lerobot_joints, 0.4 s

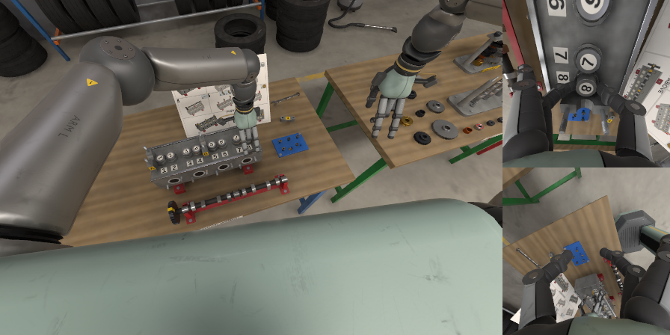R joints 122 65 -126 100 -81 11 -49, 492 -443 314, -1 0 -100, -99 17 1, 42, tips 0 -31 145, 23 103 129, 0 29 147, -23 102 129. L joints 89 -7 -119 59 -64 13 -11, 575 -48 148, 0 0 -100, 99 16 0, 27, tips 0 24 144, 23 -85 143, 0 -22 146, -23 -81 144. Torso joints 856. Base. Camera 118 -11 782, 44 -6 -90, -13 -99 0
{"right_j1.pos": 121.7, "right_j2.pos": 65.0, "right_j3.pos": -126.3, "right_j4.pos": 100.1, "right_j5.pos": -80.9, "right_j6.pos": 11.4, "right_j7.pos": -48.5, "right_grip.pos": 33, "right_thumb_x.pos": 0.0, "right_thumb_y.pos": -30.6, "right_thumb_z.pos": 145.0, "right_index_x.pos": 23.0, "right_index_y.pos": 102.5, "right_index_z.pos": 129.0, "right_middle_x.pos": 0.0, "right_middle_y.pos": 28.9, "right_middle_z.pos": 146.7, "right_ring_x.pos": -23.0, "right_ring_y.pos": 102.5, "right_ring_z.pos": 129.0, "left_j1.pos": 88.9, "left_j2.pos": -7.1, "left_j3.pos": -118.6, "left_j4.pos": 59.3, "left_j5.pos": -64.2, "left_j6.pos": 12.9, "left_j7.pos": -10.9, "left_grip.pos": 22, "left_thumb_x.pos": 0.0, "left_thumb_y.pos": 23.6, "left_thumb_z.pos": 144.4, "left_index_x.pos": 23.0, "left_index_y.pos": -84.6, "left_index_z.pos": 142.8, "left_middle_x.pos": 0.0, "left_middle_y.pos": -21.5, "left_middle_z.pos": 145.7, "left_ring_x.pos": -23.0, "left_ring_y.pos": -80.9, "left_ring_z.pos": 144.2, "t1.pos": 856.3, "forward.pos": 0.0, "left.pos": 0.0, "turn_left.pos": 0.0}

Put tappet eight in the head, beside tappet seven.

{"right_j1.pos": 121.7, "right_j2.pos": 65.0, "right_j3.pos": -126.3, "right_j4.pos": 100.1, "right_j5.pos": -80.9, "right_j6.pos": 11.4, "right_j7.pos": -48.5, "right_grip.pos": 33, "right_thumb_x.pos": 0.0, "right_thumb_y.pos": -31.5, "right_thumb_z.pos": 144.9, "right_index_x.pos": 23.0, "right_index_y.pos": 102.3, "right_index_z.pos": 129.0, "right_middle_x.pos": 0.0, "right_middle_y.pos": 29.2, "right_middle_z.pos": 146.7, "right_ring_x.pos": -23.0, "right_ring_y.pos": 102.3, "right_ring_z.pos": 129.0, "left_j1.pos": 88.9, "left_j2.pos": -7.1, "left_j3.pos": -118.6, "left_j4.pos": 59.4, "left_j5.pos": -64.2, "left_j6.pos": 12.8, "left_j7.pos": -10.8, "left_grip.pos": 25, "left_thumb_x.pos": 0.0, "left_thumb_y.pos": 26.0, "left_thumb_z.pos": 144.6, "left_index_x.pos": 23.0, "left_index_y.pos": -85.6, "left_index_z.pos": 142.7, "left_middle_x.pos": 0.0, "left_middle_y.pos": -23.8, "left_middle_z.pos": 146.1, "left_ring_x.pos": -23.0, "left_ring_y.pos": -80.8, "left_ring_z.pos": 144.3, "t1.pos": 856.3, "forward.pos": 0.0, "left.pos": -0.1, "turn_left.pos": 0.0}
